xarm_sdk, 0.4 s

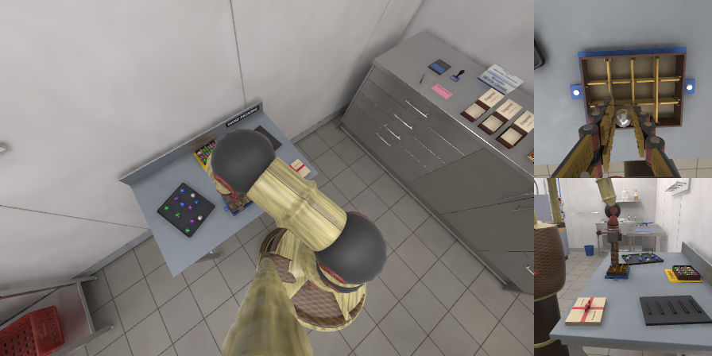R 211 414 58, 0 -1 -100, 76 -65 1, 23. Base. Camera 29 213 999, 35 8 -93, 24 -97 0
arm.set_servo_cartesian([210.7, 413.9, 57.9, 179.7, 0.5, 49.5])
arm.set_gripper_position(146)
base.move(0.0, 0.0, 0.0)

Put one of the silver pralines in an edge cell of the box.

arm.set_servo_cartesian([209.9, 413.2, 57.4, 179.7, 0.6, 49.5])
arm.set_gripper_position(218)
base.move(0.1, -0.1, 0.0)
